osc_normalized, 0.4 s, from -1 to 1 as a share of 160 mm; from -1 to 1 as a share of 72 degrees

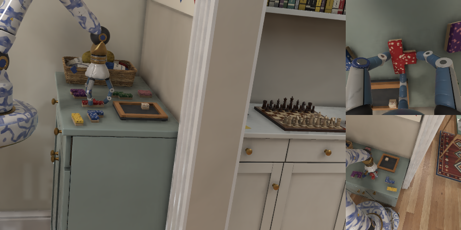R 462 11 26, 0 0 -100, 81 58 0, 61, tips 0 -39 146, 34 20 146, -33 18 146. Base. Camera -399 -1575 541, 59 75 -29, 80 -59 12

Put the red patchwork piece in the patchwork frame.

[0.016, -0.018, 0.213, 0.000, -0.001, -0.035, 0.35, 0.000, 0.000, 0.000, 0.000, 0.000, 0.000, 0.000, 0.000, 0.000, 0.000, 0.000, 0.000]
